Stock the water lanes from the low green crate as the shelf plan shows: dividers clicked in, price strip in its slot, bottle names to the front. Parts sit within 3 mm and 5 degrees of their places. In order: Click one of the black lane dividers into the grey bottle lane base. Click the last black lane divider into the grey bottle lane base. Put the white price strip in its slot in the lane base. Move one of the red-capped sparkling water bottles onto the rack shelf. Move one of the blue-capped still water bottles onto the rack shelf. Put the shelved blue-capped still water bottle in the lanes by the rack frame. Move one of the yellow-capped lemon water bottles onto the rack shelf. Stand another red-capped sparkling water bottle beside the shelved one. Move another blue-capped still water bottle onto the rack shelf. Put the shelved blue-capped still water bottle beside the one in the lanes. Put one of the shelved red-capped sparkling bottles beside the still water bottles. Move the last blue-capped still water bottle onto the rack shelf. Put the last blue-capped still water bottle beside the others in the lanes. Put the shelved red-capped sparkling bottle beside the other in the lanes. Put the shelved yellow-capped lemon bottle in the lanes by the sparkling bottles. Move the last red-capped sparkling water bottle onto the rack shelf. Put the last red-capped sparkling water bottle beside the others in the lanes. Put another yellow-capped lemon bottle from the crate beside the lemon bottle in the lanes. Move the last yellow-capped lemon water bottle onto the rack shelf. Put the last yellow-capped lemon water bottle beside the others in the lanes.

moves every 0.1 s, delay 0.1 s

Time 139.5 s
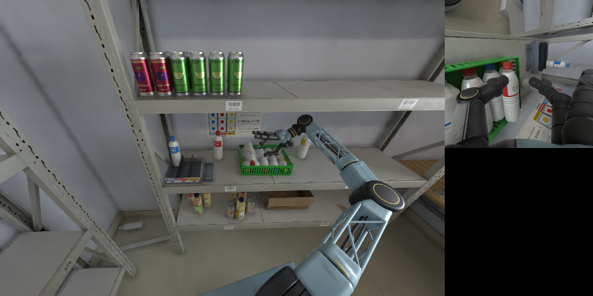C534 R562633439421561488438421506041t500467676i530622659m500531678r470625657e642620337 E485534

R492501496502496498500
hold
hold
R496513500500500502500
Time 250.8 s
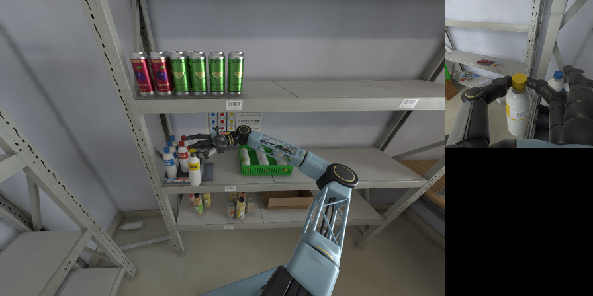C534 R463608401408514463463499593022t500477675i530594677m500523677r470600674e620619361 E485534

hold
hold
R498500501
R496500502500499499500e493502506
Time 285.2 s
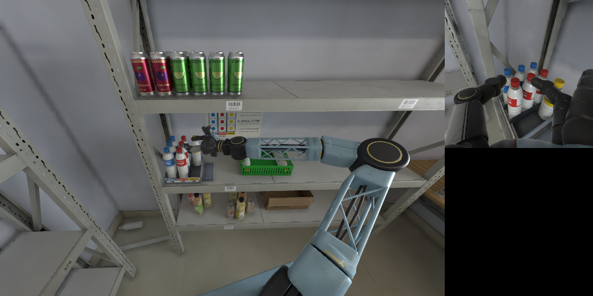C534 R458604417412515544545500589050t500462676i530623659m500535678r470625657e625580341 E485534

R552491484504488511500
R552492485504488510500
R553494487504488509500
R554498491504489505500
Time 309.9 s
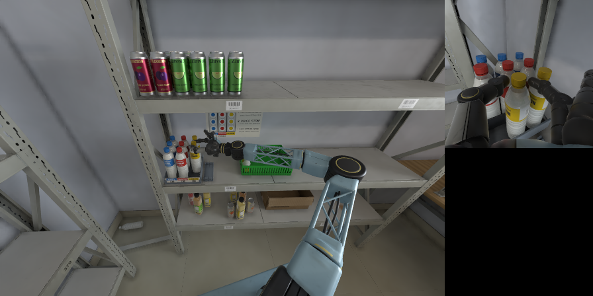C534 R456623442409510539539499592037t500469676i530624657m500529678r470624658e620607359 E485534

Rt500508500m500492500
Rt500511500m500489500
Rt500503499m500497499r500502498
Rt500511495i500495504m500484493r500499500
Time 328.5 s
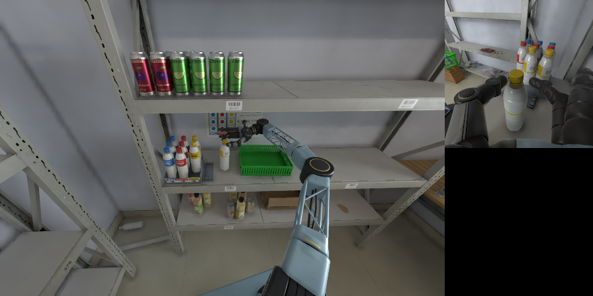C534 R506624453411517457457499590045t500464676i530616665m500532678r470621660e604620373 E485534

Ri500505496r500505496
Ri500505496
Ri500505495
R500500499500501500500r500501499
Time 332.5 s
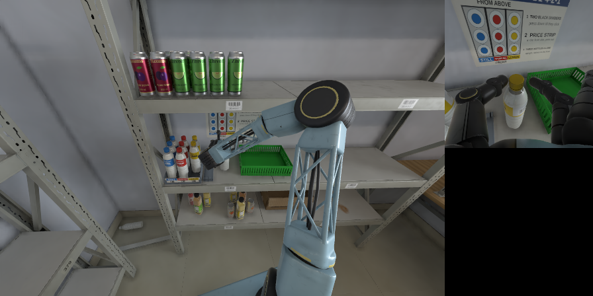C534 R502623447530525592595499469043t500465676i530625657m500532678r470625657e563534342 E485534

R496502501502512499500t500501500i500499500m500498500r500499500
Rm500502500r500501499
R499499499500502500500i500503497m500505501
Ri500503497
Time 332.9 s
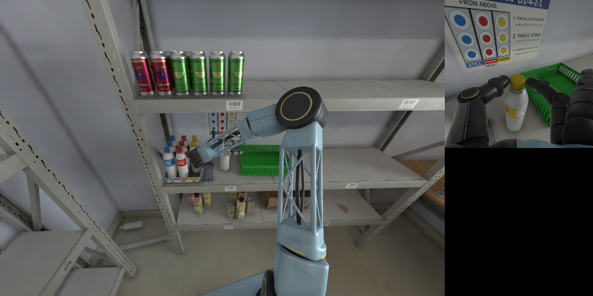C534 R502623447546522586588499453034t500469676i530621660m500526677r470622659e555540350 E485534

Ri500503497
Ri500503497
R499501501i500503497
R497502501t500501500i500506495m500499500
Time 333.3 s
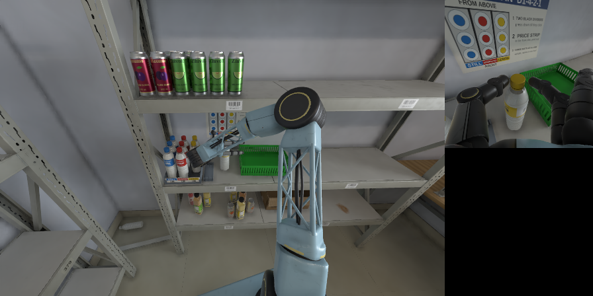C534 R501623447547523585588499452039t500468676i530619662m500530678r470625657e554540351 E485534

Rt500505500m500495500
R499501500t500508500m500492500
Rt500511500i500503497m500490500
Rt500501500m500499500
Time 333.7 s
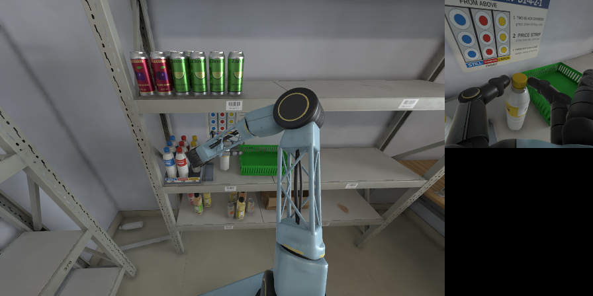C534 R501623448547523585587499452035t500470676i530623659m500528678r470625657e554540351 E485534

Rt500507498i500499501m500488496r500497503
Rt500517492i500494505m500470486r500493506
Rt500528486i500493506m500456476r500493506
Rt500528487i500493506m500459478r500493506
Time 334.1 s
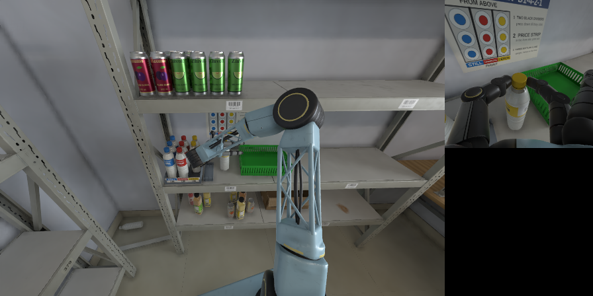C534 R500623448547523585588499452024t500475675i530623658m500523677r470623659e554541351 E485534

R500498500500499500500t500529487i500492506m500457477r500492506
R500496499500497500500t500528488i500492506r500492506
R501493499500496500500i500492506r500492506
R501490499500496500500i500492505r500492505
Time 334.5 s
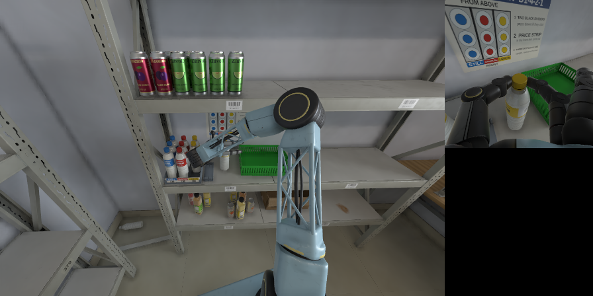C534 R501623448546523586588499453022t500477674i530613666m500522677r470613666e554540350 E485534

R501486500500494500500
R501483499500491500500t500527488i500497502r500497502
R502481497500489500500i500496502r500496502
R501481497500488501500
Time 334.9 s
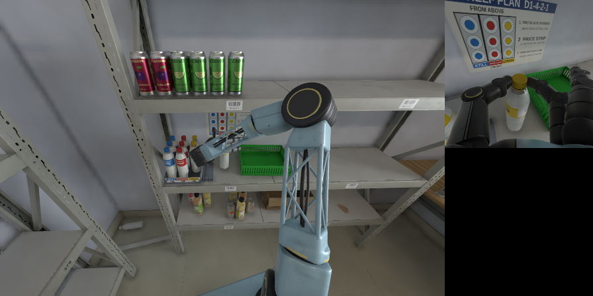C534 R501619448538523590592499461022t500477674i530606671m500522677r470606671e558535344 E485534

R501482496500487501500i500497501r500497501
R500482495500485501500i500497502r500497501e521482466
R499484491500483500500i500496502r500496502e522484465
R498488489500482500500r500495502e522485464
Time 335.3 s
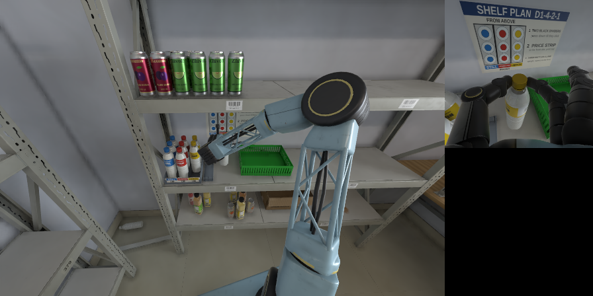C534 R500612446521523595598499478022t500477674i530602673m500522677r470602673e565528332 E485534

R496491488500481500500i500498501r500495502e520487464
R496492487500481501500i500498500e516487464
R496494486499481501500r500497501e517490467
R495497484499481500500e526498475
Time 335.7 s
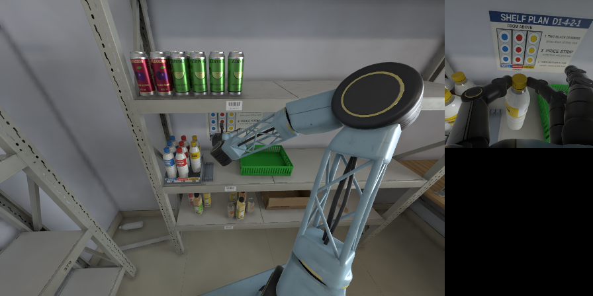C534 R498608442497523597600499504022t500477674i530598675m500522677r470596676e572522317 E485534

R494498484499481500500i500497501e536507483
R494498484500480500500e546514488
R492496483500480501500
R492497482500480501500
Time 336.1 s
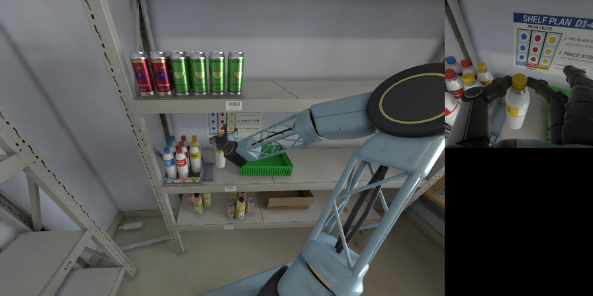C534 R495608436475525594597499526022t500477674i530596675m500522677r470594676e585523309 E485534

R491497482499479501500
R491497482500479500500
R490496480500479500500
R488496478500479501500
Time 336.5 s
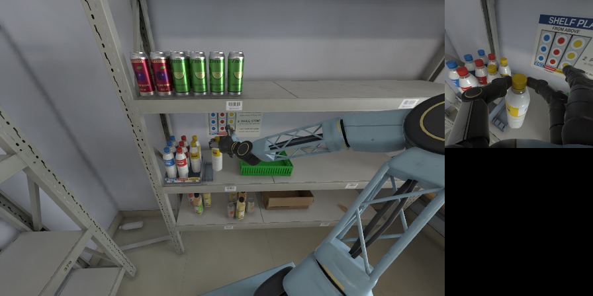C534 R490607427448526581584498555022t500477674i530594676m500522677r470594676e605534307 E485534

R488496477499479501500
R487496476499480501500
R482497475500480500500
R477498474500481500500
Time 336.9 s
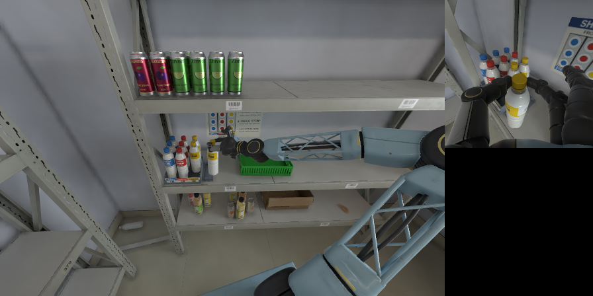C534 R485606417427527563565499576022t500477674i530594676m500522677r470594676e623549309 E485534

R474499476500482501500
R473500478499483501500
R471502483499485500500
R469503489500487500500
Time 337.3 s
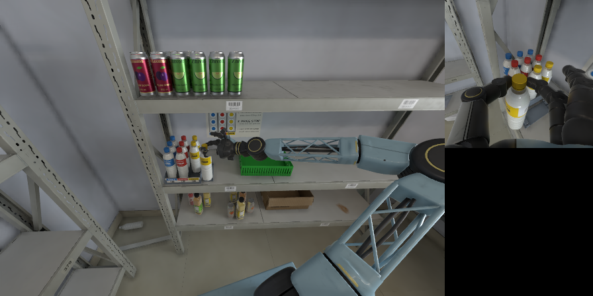C534 R476606408415527546547498588022t500477674i530594676m500522677r470594676e631563317 E485534

R469504496500489500500
R473504503500492500500
R478504512500495500500
R482504519500496500500
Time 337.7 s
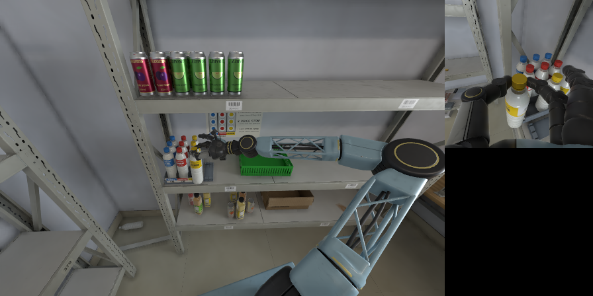C534 R463608405409528530530499595022t500477674i530594676m500522677r470594676e627570331 E485534

R487503525
R491502526
R495501525500500500500
R498500525
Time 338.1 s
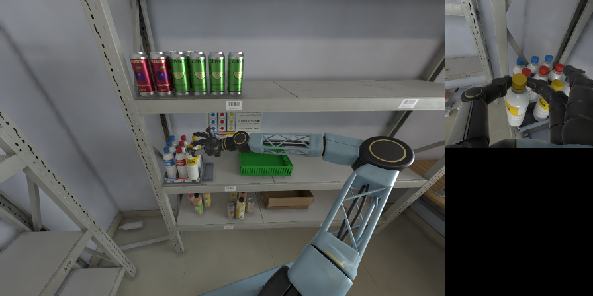C534 R457610414407528526527499596022t500477674i530594676m500522677r470594676e622575341 E485534

R500500522
R499499515
R500499510
R501498508
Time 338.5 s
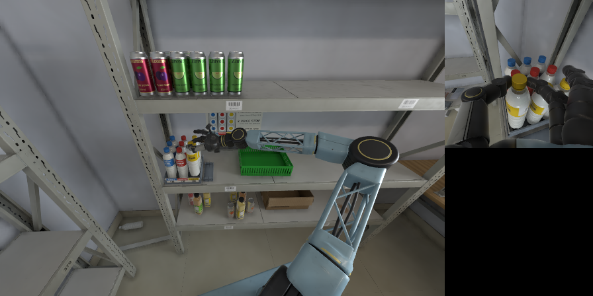C534 R456611423407528526526499596022t500477674i530594676m500522677r470594676e619578346 E485534

R501499505
hold
hold
hold
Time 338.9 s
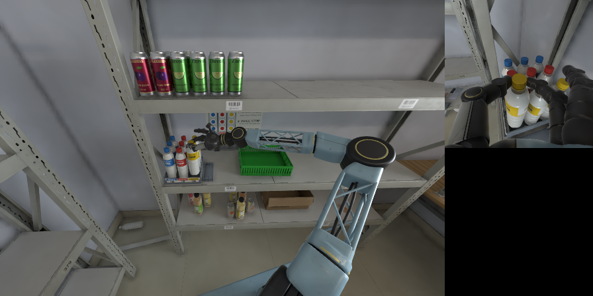C534 R456611425407528526527499596022t500477674i530594676m500522677r470594676e619578347 E485534

hold
hold
R500498499
hold
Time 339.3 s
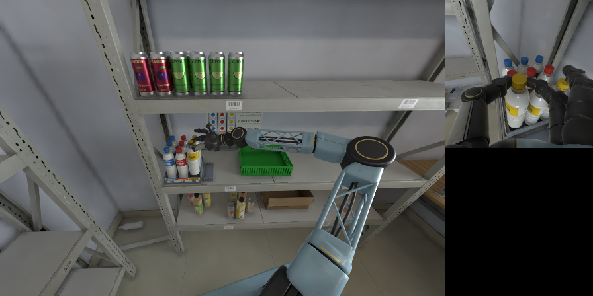C534 R456611425408528526527499596022t500477674i530594676m500522677r470594676e618578347 E485534

hold
hold
R500506500
R500513501500501500500
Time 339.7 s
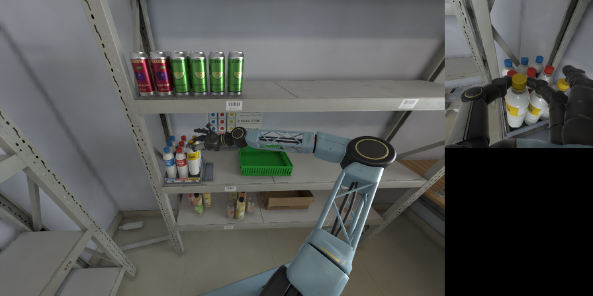C534 R456610425408528526527499596022t500477674i530594676m500522677r470594676e618578347 E485534

R500518501
R500517500
R500516500
R500514502500501500500
